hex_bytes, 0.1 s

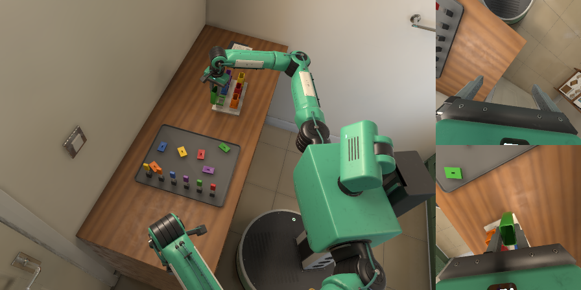R 50 1065 1004, 0 100 -1, -86 1 51, 27. L -84 959 225, 0 100 0, 11 0 -99, 110. Base. Camera 2052, 5 84 55, 100 -6 0

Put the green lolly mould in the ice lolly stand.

7467E47FD7FE7E6710FFF800800800800800800000800800800
